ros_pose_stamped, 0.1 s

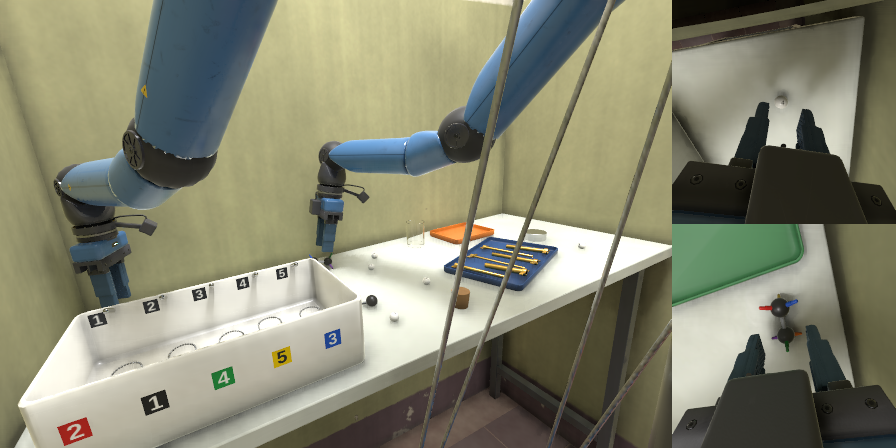R 581 47 64, 3 20 -98, 99 -12 0, 46. L 560 505 59, 0 0 -100, 94 -33 0, 32. Base. Camera -148 331 322, 88 -39 -26, -42 -90 -8
right_pose: {position: {x: 0.5808, y: 0.0466, z: 0.0643}, orientation: {x: -0.744, y: -0.660, z: -0.077, w: 0.067}}
right_gripper: {position: 0.0457}
left_pose: {position: {x: 0.5603, y: 0.5048, z: 0.0594}, orientation: {x: 0.817, y: 0.577, z: 0.001, w: 0.001}}
left_gripper: {position: 0.0319}
base: {forward: 0.0000, left: 0.0000, turn_left: 0.000}

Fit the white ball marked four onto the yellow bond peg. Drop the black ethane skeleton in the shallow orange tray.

right_pose: {position: {x: 0.5813, y: 0.0465, z: 0.0640}, orientation: {x: -0.744, y: -0.660, z: -0.076, w: 0.067}}
left_pose: {position: {x: 0.5608, y: 0.5046, z: 0.0586}, orientation: {x: 0.817, y: 0.576, z: 0.001, w: 0.001}}
base: {forward: 0.0001, left: 0.0002, turn_left: 0.000}
